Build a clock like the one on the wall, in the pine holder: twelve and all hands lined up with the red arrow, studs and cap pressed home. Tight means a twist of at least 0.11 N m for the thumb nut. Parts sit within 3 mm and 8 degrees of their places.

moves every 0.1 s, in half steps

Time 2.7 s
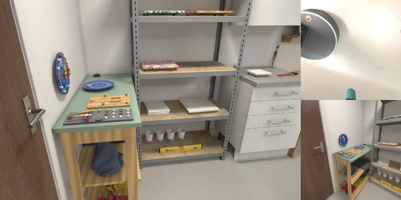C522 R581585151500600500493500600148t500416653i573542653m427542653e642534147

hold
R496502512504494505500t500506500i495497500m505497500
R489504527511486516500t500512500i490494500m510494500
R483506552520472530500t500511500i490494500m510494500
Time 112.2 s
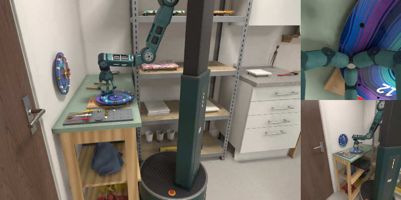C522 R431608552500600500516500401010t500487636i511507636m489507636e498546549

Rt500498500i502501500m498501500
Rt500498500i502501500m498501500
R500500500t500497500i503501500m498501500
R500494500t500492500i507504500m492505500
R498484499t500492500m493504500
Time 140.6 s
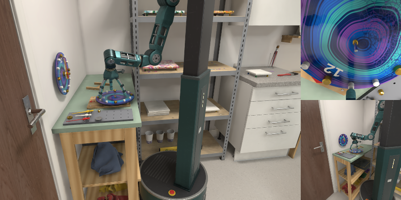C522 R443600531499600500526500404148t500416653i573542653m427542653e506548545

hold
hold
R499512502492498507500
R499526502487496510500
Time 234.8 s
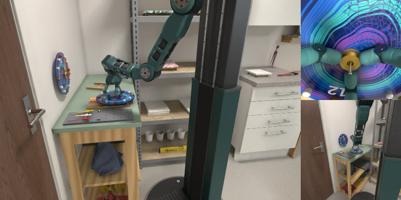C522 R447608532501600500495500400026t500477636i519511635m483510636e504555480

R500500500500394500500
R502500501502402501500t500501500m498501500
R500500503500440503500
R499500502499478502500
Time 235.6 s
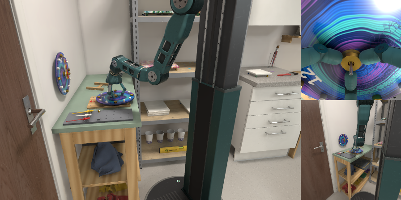C522 R447607532500600501566501425028t500478636i519511636m481511636e512558480

R501500498500518500500i500500501
R502502497498556499500t500499500m504498500
R501502498498594499500t500499500m500500501
R501502498500610497500t500502498i497498498m502499498
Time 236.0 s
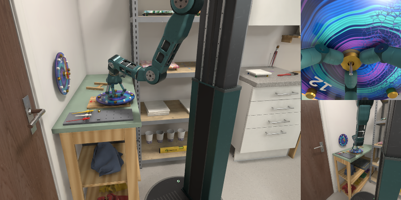C522 R447607532500600500531500405024t500479637i519511637m484509637e508557480

R500502500501614498500t500505497i496497497m503498497
R500502500500614500500t500505498
R500500500500614500500
R500500497500614500500t500503499m503498499
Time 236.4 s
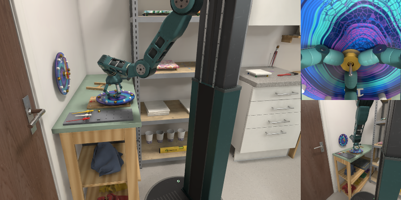C522 R447608532500600500448500415022t500481636i517510635m484509636e496549484

R500500497501606498500
R501500498500566497500
hold
hold
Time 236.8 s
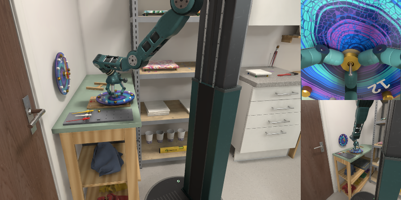C522 R447608532501600501413501451022t500480636i517510635m484509636e488541490

R501500496499500502500
hold
hold
R500500500500500500500
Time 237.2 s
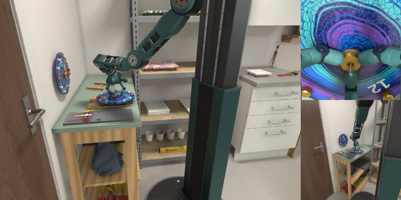C522 R447608532501600500413501451022t500480636i517510635m484509636e488541490

hold
hold
hold
hold
Ri499498499m503497497
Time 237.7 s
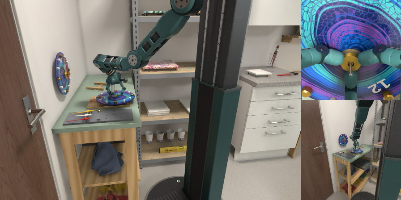C522 R447608532501600500413501451022t500480636i517510635m484509636e488541490

hold
Ri499498499m503497497
Ri499498499m503497498
R501500498500496500500t500501499i499499499m501499499
R500500497500490500500t500499500i500500501m500500501
R501500496500482500500i501501500m499500500
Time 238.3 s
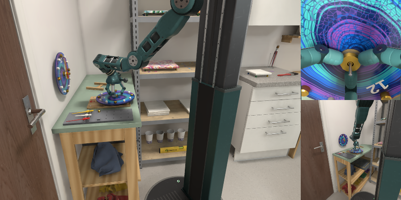C522 R447608532501600500415501447023t500479636i518510636m484509636e488541490

R500500497500472500500t500498500i502501500m499501500
R501500498499450502500t500499500
R500500500499420502500i501500500
R500500500502400501500i499500500
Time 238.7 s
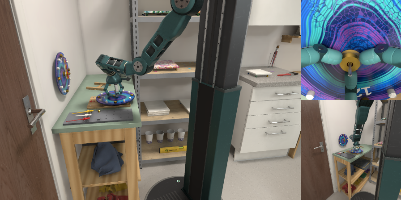C522 R447608532500600499449500414026t500478636i519511635m483510636e494548485

R500500500502394501500
R501500498500394500500
R501500498500396500500
R500500500502396501500
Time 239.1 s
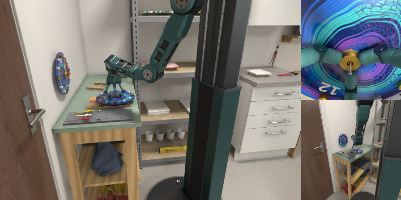C522 R447607531501600500527500404026t500478636i518511635m483510636e506556480

R502500501502394501500
R500500503502422501500
R500500503502466501500
R500500500500492500500
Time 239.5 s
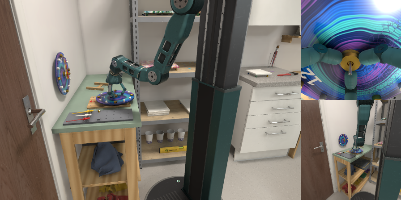C522 R447607532500600501566501425026t500478636i518511635m483510636e512558480

hold
Rt500501500i501500501
R500500500500504500500t500505500m504498500
R500500500500510500500
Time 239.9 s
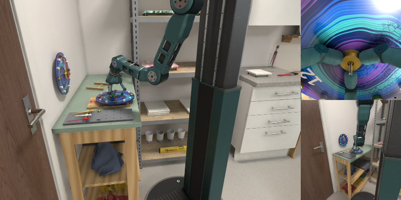C522 R447607532500600501565501424024t500480637i519511636m484509636e512558480

R501502498498540499500t500499500
R502502497498580499500t500501499i498499499m501499499
R501502498500606500500t500503498i496498498m503499498
R500502500500614500500i496497498
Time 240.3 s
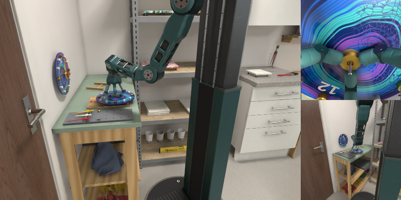C522 R447608532500600500509500400022t500479636i518510636m485509636e506556480

R500502500500614500500m503498498
R500500500501614498500
R500500500498614499500
R501500498498614499500
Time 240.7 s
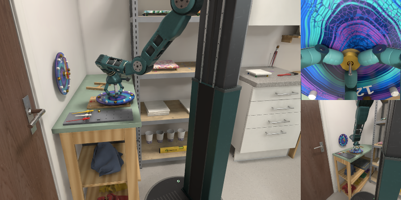C522 R447608532500600500430500429022t500480636i517510636m485509636e493547486

R501500498500584497500
R501500498501538498500
R502500497
hold
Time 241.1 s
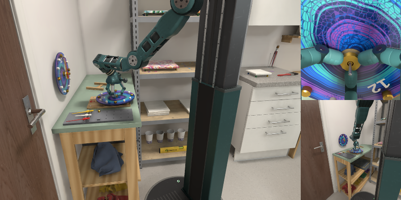C522 R447608532501600501413501451022t500480636i517510636m485509636e488541490

R501498498500500500500
hold
hold
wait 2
R501500498500500500500
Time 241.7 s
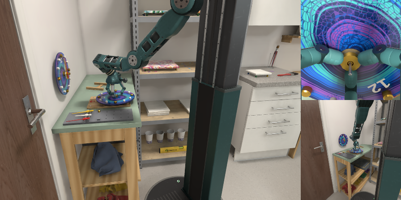C522 R447607532501600501412501452022t500480636i517510636m485509636e488541490

hold
R501498498
hold
R501500498500498500500t500502498i499499499m502498498
R501500498499490502500t500501500i500499500m501499500
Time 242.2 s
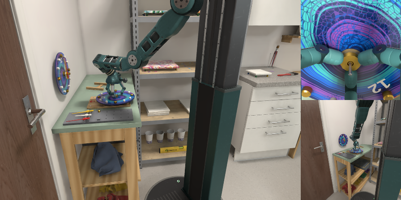C522 R447608532501600501413501451022t500480636i517510636m485509636e487541490

R501500496499482502500t500499500i501500500m499500500
R502500497499476502500t500498500i501501500m499501500
R500502497500460500500i502501500m498501500
R498502499500430500500
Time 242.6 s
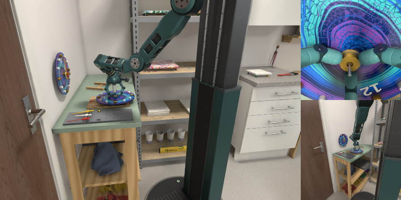C522 R447608532501600500428500430026t500478636i519511636m483510636e490544488

R498500499499404502500t500499500
R500500500500394503500i499500500
R500500500502394501500
R500500500502394501500
